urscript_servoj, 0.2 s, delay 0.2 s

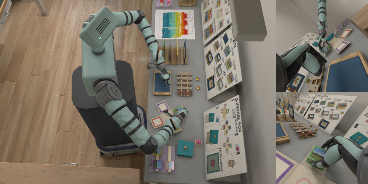R joints 42 61 -81 94 16 -2 89, 433 -177 26, -7 53 -84, 95 30 11, 34, tips 12 7 105, 13 70 105, 5 37 60. L joints 48 45 -81 104 43 -11 17, 377 -1 70, 13 -39 -91, -28 87 -41, 0, tips 18 -37 68, 14 -40 104, 5 -37 62. Torso joints 333. Base. Camera 182 -855 1603, 0 48 -88, 99 -11 -6
servoj([0.7398, 1.0568, -1.4172, 1.6469, 0.2841, -0.0328, 1.5505]) # right
rq_move(148) # right
set_thumb([0.012, 0.007, 0.105]) # right
set_index([0.013, 0.070, 0.105]) # right
set_middle([0.005, 0.037, 0.060]) # right
servoj([0.8311, 0.7797, -1.4145, 1.8123, 0.7463, -0.1865, 0.2932]) # left
rq_move(255) # left
set_thumb([0.018, -0.037, 0.068]) # left
set_index([0.014, -0.040, 0.104]) # left
set_middle([0.005, -0.037, 0.062]) # left
set_torso([0.333])
set_base([0.000, 0.000, 0.0000])

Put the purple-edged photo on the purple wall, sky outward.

servoj([0.7242, 1.0389, -1.4063, 1.6243, 0.2777, -0.0296, 1.5419]) # right
rq_move(149) # right
servoj([0.8316, 0.7796, -1.4153, 1.8116, 0.7465, -0.1852, 0.2928]) # left
set_index([0.014, -0.040, 0.105]) # left
set_base([0.000, 0.000, -0.0003])
